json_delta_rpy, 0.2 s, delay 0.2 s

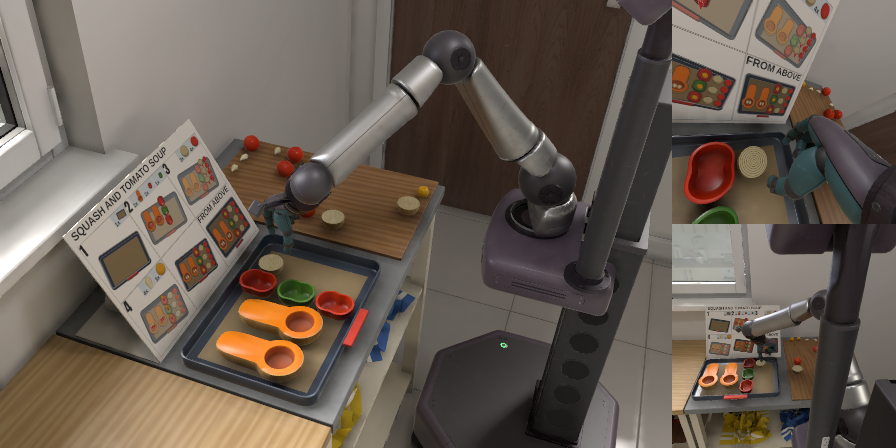R 557 261 79, 0 0 -100, 79 -62 0, 35, tips 15 13 124, 15 81 126, 6 44 74, -10 40 66, -21 39 59. Base. Camera 33 1331 1080, 27 -73 -63, -93 -36 1

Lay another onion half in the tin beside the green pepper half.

{"arm": {"position": {"x": -15.7, "y": -43.6, "z": 0.1}, "rotation": {"roll": 0.1, "pitch": -0.2, "yaw": -10.0}, "grip": 0.37}}
